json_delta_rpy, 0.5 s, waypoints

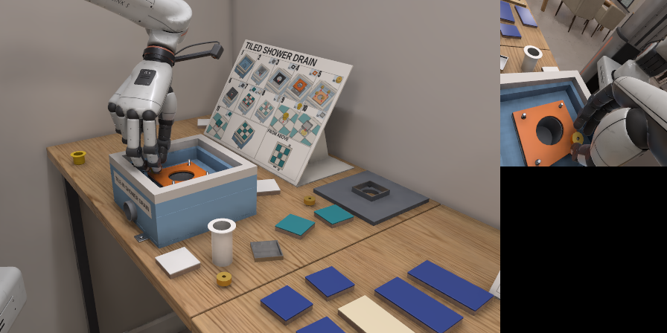R 410 -307 107, 2 0 -100, -94 33 -2, 22, tips 21 45 176, 34 88 177, 9 89 178, -14 59 81, -32 58 73. Base. Camera -486 -464 492, 91 -4 -41, -3 -100 1

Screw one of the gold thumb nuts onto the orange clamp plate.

{"arm": {"position": {"x": 0.7, "y": 0.3, "z": -2.1}, "rotation": {"roll": -0.4, "pitch": 0.9, "yaw": 63.9}, "grip": 0.19, "thumb": {"thumb_x": 0.0, "thumb_y": -1.5, "thumb_z": 0.5}, "index": {"index_x": 0.0, "index_y": 1.0, "index_z": 0.0}, "middle": {"middle_x": 0.0, "middle_y": 0.9, "middle_z": 0.4}, "ring": {"ring_x": 0.0, "ring_y": -2.4, "ring_z": 6.4}, "little": {"little_x": 1.5, "little_y": -3.2, "little_z": 8.0}}}
